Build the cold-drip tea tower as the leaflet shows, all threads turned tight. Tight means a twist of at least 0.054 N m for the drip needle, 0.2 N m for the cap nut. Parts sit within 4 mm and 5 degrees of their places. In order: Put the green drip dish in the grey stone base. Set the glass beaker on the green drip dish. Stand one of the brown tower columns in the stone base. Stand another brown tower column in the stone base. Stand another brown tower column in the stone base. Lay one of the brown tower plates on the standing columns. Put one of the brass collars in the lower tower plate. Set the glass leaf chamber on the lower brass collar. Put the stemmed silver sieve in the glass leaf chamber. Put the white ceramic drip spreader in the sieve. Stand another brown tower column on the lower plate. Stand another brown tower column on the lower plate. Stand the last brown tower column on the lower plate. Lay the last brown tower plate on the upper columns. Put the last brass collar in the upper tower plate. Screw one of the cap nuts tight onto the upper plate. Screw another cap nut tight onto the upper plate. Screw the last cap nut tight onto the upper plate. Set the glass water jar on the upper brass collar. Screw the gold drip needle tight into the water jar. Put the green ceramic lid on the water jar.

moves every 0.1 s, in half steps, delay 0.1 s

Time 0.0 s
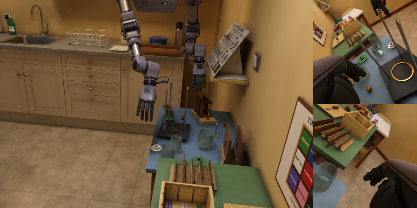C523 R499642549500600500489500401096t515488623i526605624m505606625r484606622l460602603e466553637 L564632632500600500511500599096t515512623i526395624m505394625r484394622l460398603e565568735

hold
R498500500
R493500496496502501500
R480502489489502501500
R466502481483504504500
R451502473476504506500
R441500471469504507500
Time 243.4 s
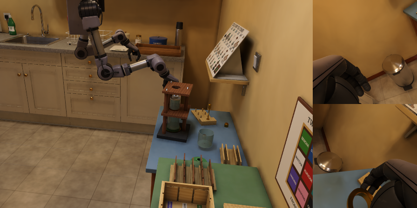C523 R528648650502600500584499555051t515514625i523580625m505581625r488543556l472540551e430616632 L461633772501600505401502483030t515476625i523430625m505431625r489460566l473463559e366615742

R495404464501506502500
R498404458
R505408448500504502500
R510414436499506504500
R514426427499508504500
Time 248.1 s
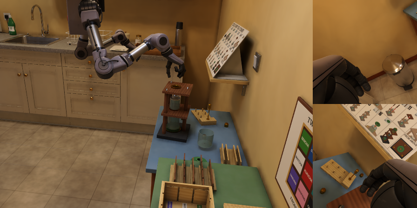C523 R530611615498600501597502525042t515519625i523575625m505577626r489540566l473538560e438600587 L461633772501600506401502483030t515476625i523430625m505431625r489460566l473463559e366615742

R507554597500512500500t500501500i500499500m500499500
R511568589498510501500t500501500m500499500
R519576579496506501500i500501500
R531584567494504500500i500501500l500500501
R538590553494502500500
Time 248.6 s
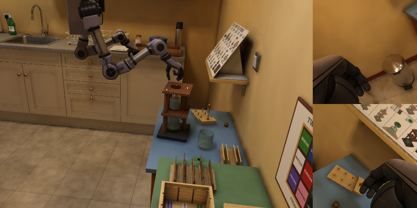C523 R532626639498600502599501513038t515520624i523573625m505574625r489540566l473538559e438614631 L461633772501600506401502483030t515476625i523430625m505431625r489460566l473463559e367615742

R543594542494500499500
R547594528495500497500
R547602518
R544600507499500496500
R538606495
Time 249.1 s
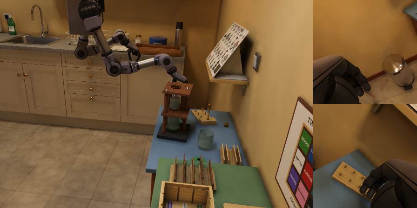C523 R544650649498600498599502513038t515520625i523573625m505573625r489540566l473538560e441612643 L461633772501600506401502483030t515476625i523430625m505431625r489460566l473463559e366615742

R533604484501502496500
R525602473503504497500
R518588469503504497500
R512568470502504499500
R505544479502504499500
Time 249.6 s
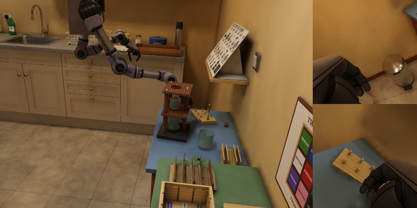C523 R552677645500600499599501511038t515521625i523573625m505573625r489540566l473538560e450608640 L461633772502600505401502483030t515476625i523430625m505431625r489460566l473463559e366615742

R501520488
R499504496
hold
hold
R500520498
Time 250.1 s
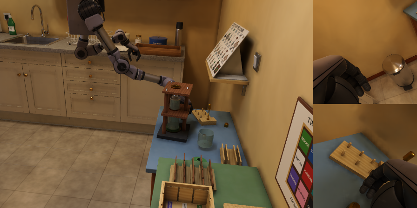C523 R553682642500600500600500509038t515521625i523573625m505573625r489540566l473538560e452607639 L461633772501600505401502483030t515476625i523430625m505431625r489460566l473463559e366615742

R500540498
R500540498
R500532500
R500520500
hold
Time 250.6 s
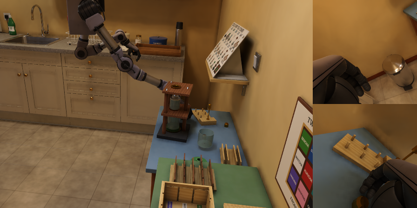C523 R553691642500600500600500509038t515520625i523573625m505573625r489540566l473538560e457604640 L461633772502600505401502483030t515476625i523430625m505431625r489460566l473463559e366615742

hold
Rt500502500i500499500m500498500
Rt500505500i500495500m500495500
Rt500505500m500495500
Rt500505500i500495500m500495500
Rt500505500i500495500m500495500
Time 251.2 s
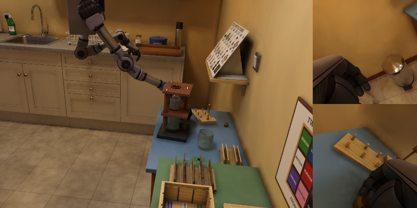C523 R553691642500600500600500509029t515525625i522569625m505569625r489540566l473538560e458603640 L461633772501600505401502483030t515476625i523430625m505431625r489460566l473463559e366615742

Rt500504500i500495500m500495500
Rt500505500i500495500m500495500
Rt499500500i500499500m500495500
Rt500501500i500499500m500499500
Rt501509497i500495498m500497498r500500499l500500499
Rt502517495i499492498m500494497r500500497l500500497
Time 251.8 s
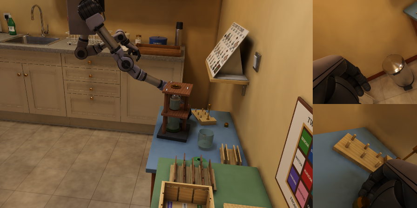C523 R553691642500600500600500509021t515528625i522565626m505563626r489540566l473538560e458603640 L461633772501600505401502483030t515476625i523430625m505431625r489460566l473463559e366615742

hold
R500496500r500500497l500500497
R500486500t501514496i499492497m500493497r500500497l500500498
R500474500i499491497l500500498
R502470500r500500497l500500498
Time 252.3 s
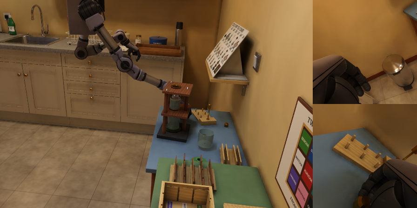C523 R552689642500600500600500509018t515530624i522564625m505562625r489540561l473538556e457604640 L461633772501600505401502483030t515476625i523430625m505431625r489460566l473463559e366615742

R500474500t502516495m500493497l500500498
R500484500t502518494i499490497m500492497r500501497l500501498
Rt502519494m500491497l500501498
Rr500501498l500501498
Rr500501499
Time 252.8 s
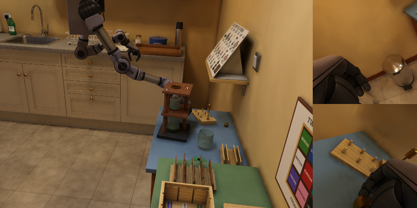C523 R552685642500600500600500509017t515530624i522564625m505562625r488541557l473539553e453607639 L461633772501600505401502483030t515476625i523430625m505431625r489460566l473463559e366615742

R498496501m500491496r500501499l500501499
R484484516498492500500
R463470532494484499500
R443454539492480498500
R428442533492478500500
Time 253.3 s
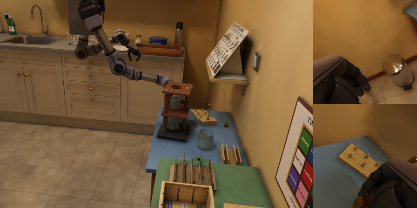C523 R547680646501600497599499517017t515530624i522564625m505562625r488542556l472540551e447610640 L461633772501600505401502483030t515476625i523430625m505431625r489460566l473463559e366615742

R419434521493478502500
R414434507493478504500
R412442490496474507500
R409446477500468510500
R415452460502466507500
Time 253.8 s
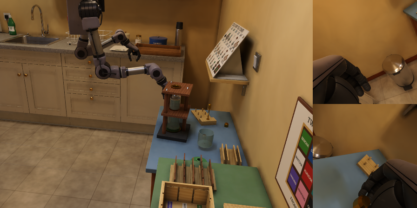C523 R525664649500600492592503538017t515530624i522564625m505562625r488542556l472540551e425617641 L461633772501600505401502483030t515476625i523430625m505431625r489460566l473463559e366615742

R422454450505464503500
R431454439505462503500
R442454436505462503500
R451456430505462503500
R456458429504464507500
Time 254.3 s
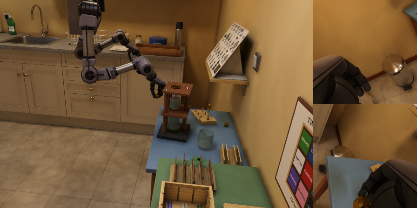C523 R506651635500600495575503566017t515530624i522564625m505562625r488542556l472540551e411616614 L461633772501600505401502483030t515476625i523430625m505431625r489460566l473463559e366615743

R464462437503470511500
R475468452503478511500
R487482476
hold
R500500500501500502500
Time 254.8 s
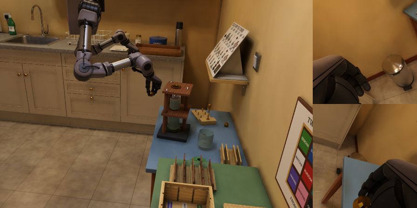C523 R498644623495600496560506580017t515530624i522564625m505562625r488542556l472540551e411600580 L461633772501600505401502483030t515476625i523430625m505431625r489460566l473463559e366615742

hold
hold
hold
R500490500e500488498 L500490500e500490500
R500474500e500472498 L500474500e500474500
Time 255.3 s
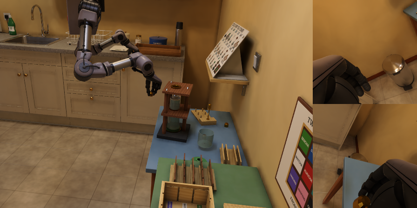C523 R498644623494600496560506580017t515530624i522564625m505562625r488542556l472540551e411600580 L461633772501600505401502483030t515476625i523430625m505431625r489460566l473463559e366615742

R500458498e500458498 L500458500e502462500
R500450500e501452494 L500450500e504458501
R500446500e502450492 L500446500e506458501
R500452500e501454496 L500454500e502458500
R500458500e500458500 L500460500e500458500
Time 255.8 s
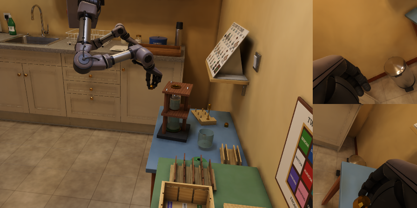C523 R498632623495600496560506580017t515530624i522564625m505562625r488542556l472540551e412590578 L461620772502600505401503483030t515476625i523430625m505431625r489460566l473463559e367606742

R500470500e498464508 L500470500e494456499
R502486500e498480510 L500486500e494470499
hold
L500500500
hold
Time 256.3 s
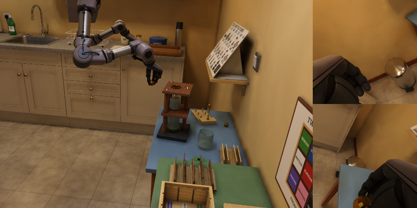C523 R498627623494600497560506580017t515530624i522564625m505562625r488542556l472540551e411583580 L461616772501600505401502483030t515476625i523430625m505431625r489460566l473463559e366598742

hold
R508478484498492500500
R519458464496482501500
R535442441494474500500
R542442430496468501500
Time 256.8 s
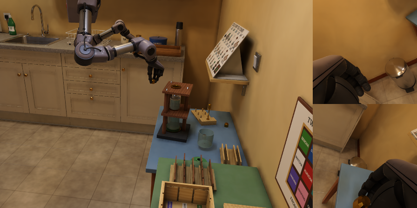C523 R501621618495600494553508585017t515530624i522564625m505562625r488542556l472540551e415577574 L461615772502600505401502483030t515476625i523430625m505431625r489460566l473463559e366598742

R547448421500466500500
R550454416504466499500
R551458410507466496500
R549466409510466494500
R539492417512470495500
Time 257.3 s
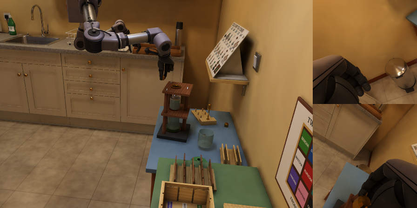C523 R514608596499600495524505597017t515530624i522564625m505562625r488542556l472540551e431558561 L461615772502600505401502483030t515476625i523430625m505431625r489460566l473463559e366598742

R527518435513478497500
R512536462509488498500
R503540486
R500528500
hold
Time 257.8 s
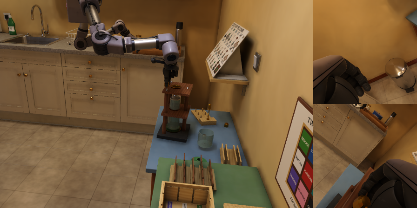C523 R519614584502600503511497599017t515530624i522564625m505562625r488542556l472540551e439561566 L461615772501600505401502483030t515476625i523430625m505431625r489460566l473463559e366598742

R500500498498500500500
hold
hold
R502506500
R502514499
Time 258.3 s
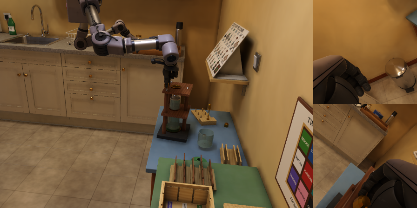C523 R519615584502600502511498599017t515530624i522564625m505562625r488542556l472540551e439562567 L461615772501600505401502483030t515476625i523430625m505431625r489460566l473463559e366598742

R502518500
R500516500
R500510500
hold
hold
R498504500498522500500
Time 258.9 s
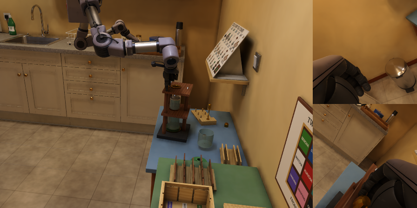C523 R519618584502600502511497599017t515530624i522564625m505562625r488542556l472540551e440564569 L461615772502600505401502483030t515476625i523430625m505431625r489460566l473463559e366598742

R498504500498550501500
R499504498498578501500
R499506498500594502500
R499506498500592500500
R498506500500586500500
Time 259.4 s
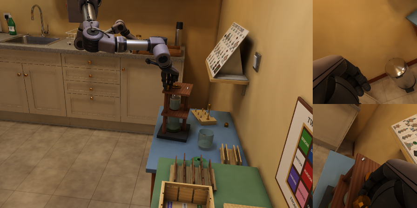C523 R519618584501600500557500582017t515531624i522564625m505562625r488542556l472540551e428555559 L461615772501600505401502483030t515476625i523430625m505431625r489460566l473463559e366598743

R498506500500582500500
R498504501502582500500
R498504501500584498500
R500506500500590498500
R500506500500602500500
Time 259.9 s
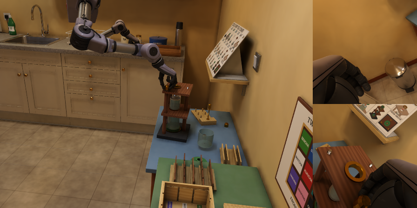C523 R519618584500600500598500520017t515531624i522564625m505562625r488542556l472540551e417556558 L461615772502600505401502483030t515476625i523430625m505431625r489460566l473463559e366598742

R500504498500604500500
R500504500498606500500
R499504498498604501500
R498504500500606502500
R498504500498604501500
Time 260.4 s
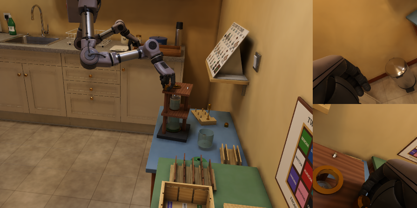C523 R519618584501600501574500432017t515530624i522563625m505561624r488542556l472540551e421587587 L461615772501600506401502483030t515476625i523430625m505431625r489460566l473463559e367598742

R498506500498604501500t502516495i499492498m500494498r500501500
R500504500498588501500t501506498i500497499m500498499
R498504500500564502500t501500500i500501500m500501500r500499500
R498504500500520502500t501500500r500499500
R498504500500472502500t501500500i500501500m500501500
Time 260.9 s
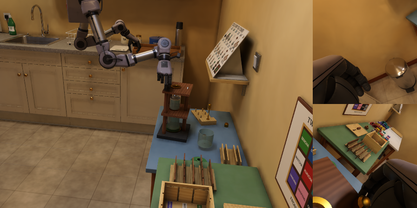C523 R519619584501600500502500400019t515528624i522564625m505562624r488543556l472540551e439592609 L461615772502600506401502483030t515476625i523430625m505431625r489460566l473463559e366598742

R498504500498432501500t500499500i500501500m500501500
R500502498498408500500i500502500m500502500
R500500498500398498500t499499500
R500498498500396498500
R500498500500396500500i500499500
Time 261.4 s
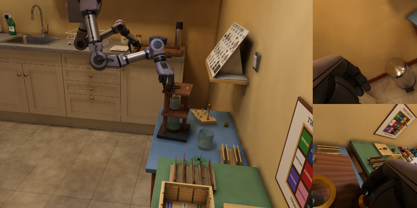C523 R519619584500600499557500418024t515526624i522566625m505564625r488542556l472540551e425591596 L461615772501600505401502483030t515476625i523430625m505431625r489460566l473463559e366598743

R500498502502398500500i500499500
R500498502502396499500i500499500m500502500r500499504l500499503
R500498502504396499500t500501500i500501500r500499505l500499504
R500498502504404501500r500499504
R500496500502414499500
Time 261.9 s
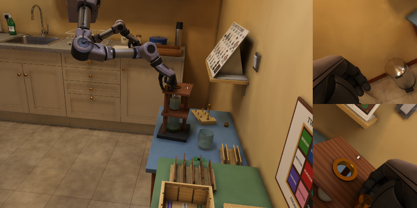C523 R519620584500600499600500499025t515526624i522567625m505566625r488541559l473539554e415565563 L461615772501600505401502483030t515476625i523430625m505431625r489460566l473463559e366598743

R500498498502418499500
R501500496502420500500
R502498499502418500500i500499500
R502498500502410500500i500498500
R500498502502400500500
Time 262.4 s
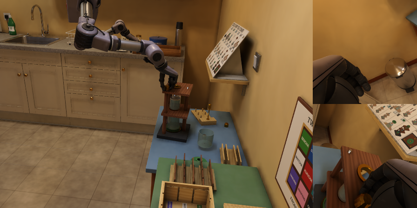C523 R519620584500600499573501568025t515527624i522568625m505566625r489541561l473539555e424552557 L461615772501600505401502483030t515476625i523430625m505431625r489460566l473463559e366598742

R499496504502396500500
R499496504500396502500t500502500m500500501r500499505l500499504
R500498502500412502500m500501501
R500500502500436502500t500506499i500497500m500498500
R500500502499482504500t501512497i499493499m500494498r500501498l500500499
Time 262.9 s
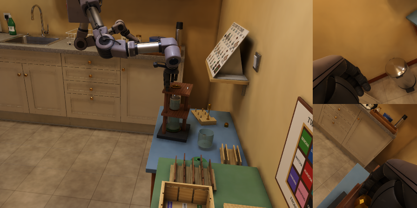C523 R519619584502600500494500600023t515528624i522566625m505567625r489540565l473538558e445567573 L461615772502600506401502483030t515476625i523430625m505431625r489460566l473463559e367598742

R500498502499530504500t502519494i499490497m500491496r500500497l500500497
R500500500500568502500t502520494m500492497r500500497
R500500498500592500500i499491497r500500497l500500498
R500498498500602498500t503519494l500500498
R500498498500602498500i499489497m500492497r500500497l500500498
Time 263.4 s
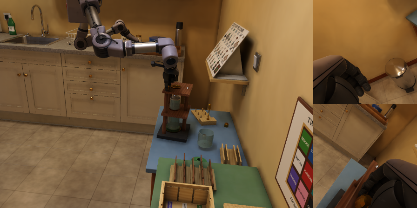C523 R519619584500600499516501599018t515531624i522564625m505564624r489540562l473538556e437563567 L461615772501600505401502483030t515476625i523430625m505431625r489460566l473463559e366598743

R500498498500598498500r500501497l500500498
R500500500500588498500
R502498500500582498500t502517494r500501498l500501498
R502498500500582498500
R502498500501586496500r500501498l500501498
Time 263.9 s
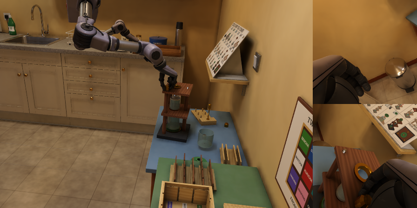C523 R519619584499600500589501546017t515532624i522565625m505564625r488541558l473538553e421552556 L461615772501600505401502483030t515476625i523430625m505431625r489460566l473463559e366598742

R502498499500592498500
R502498499498600500500
R503498497498604500500r500501499l500501499
R501498496498604500500
R501498496498602500500
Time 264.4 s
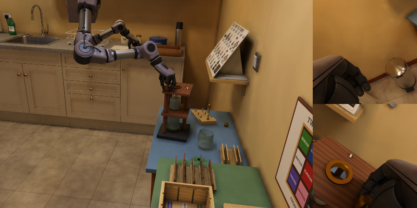C523 R519619585500600501592500461017t515531624i522564625m505563624r488542556l472539551e416578574 L461615773501600506401502483030t515476625i523430625m505431625r489460566l473463559e367598742

R501498496498600501500
R501498496497602503500
R500498498497600503500t500513496i500494498m500497499
R499498498498584501500t500505499i500498500m500499500
R499498498498562501500t501500500i500501500m500501500
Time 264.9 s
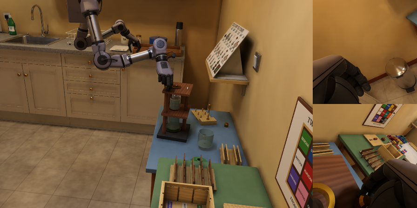C523 R519619585501600501523501403018t515530624i522564625m505563624r488543555l472540551e434593605 L461615773502600506401502483030t515476625i523430625m505431625r489460566l473463559e367598742

R499498498498534501500t501500500
Rt501500500i500501500m500501500
Ri500501500m500502500
R500500498t500499499i500503500m500503500
Rt500499499m500502500
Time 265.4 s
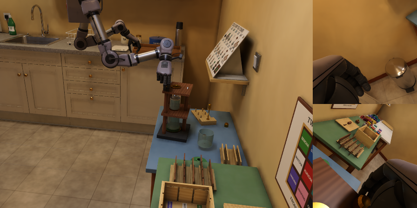C523 R519619584500600500493500400022t516527625i522566626m505564624r488543555l472540551e441592611 L461615772501600505401502483030t515476625i523430625m505431625r489460566l473463559e366598742

hold
R500500500500488500500t500501500i500499500m500499500
R500500500500468500500
R500502498500442500500
R500502498500418500500t500501500
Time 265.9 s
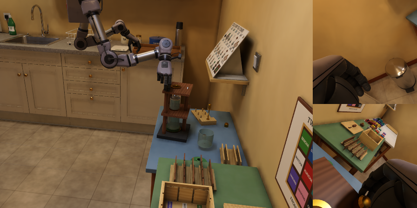C523 R519619584500600500504500400025t516526624i522567625m505565624r488543555l472540551e439593609 L461615772501600505401502483030t515476625i523430625m505431625r489460566l473463559e366598742

R500502498500402500500
R500500498500396500500t500502500
R500498500502398499500
R500498500502396499500t500503500
R500500500502396499500
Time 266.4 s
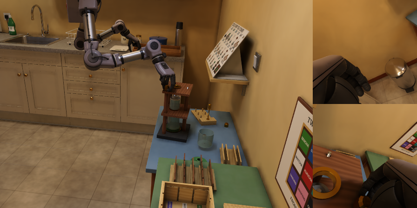C523 R520620584500600499578500437025t516526625i522567625m505565624r488543555l472540551e420587586 L461615772501600505401502483030t515476625i523430625m505431625r489460566l473463559e366598743

R500500502502396500500t500503499
R500498502502402500500
R500498500504410499500
R500500498504416499500
R503500497502418500500
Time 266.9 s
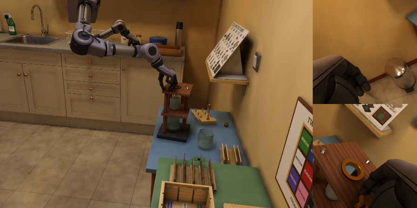C523 R519620584500600499597501523022t516528624i522567625m505565624r488543555l472540551e417558559 L461615772501600505401502483030t515476625i523430625m505431625r489460566l473463559e366598742

R502500499500418500500
R500500500502414500500
R498500501501404502500
R499500504501400502500t500499500
R499500504502398500500
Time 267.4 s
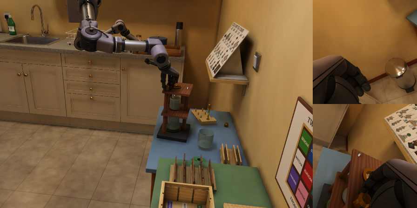C523 R520620584500600499552501585022t516529624i522568626m505565624r488543555l472540551e429558561 L461615772501600505401502483030t515476625i523430625m505431625r489460566l473463559e366598742

R500500502500406502500t499501501m500499501r501497511l501498509
R500498502500422502500t500504499i500496499m500499500
R500498502499456504500t501520494i499488497m500491497r500499506l500499505
R500500500499508504500t504535484i498480493m500484492r500501498l500501498
R500500500498552501500t504538481i498479492m500482491r500500497l500500497
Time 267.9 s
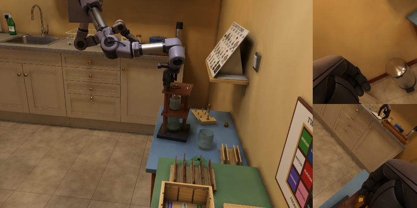C523 R519619584501600501482499598019t516530624i522565625m505564624r489540565l473538559e449568577 L461615772502600506401502483030t515476625i523430625m505431625r489460566l473463559e367598742

R500500500498582500500t505537482m500484492r500500497l500500498
R500500498500598500500t505535484i498480493m500485493r500500497l500500498
R500500498500604500500t505532486i499482494m500486494l500500498
R500500498500600498500t504528489i499484495m500488496r500501497l500501498
R500500498500592498500t503523491i499487496m500491497r500501497l500501498
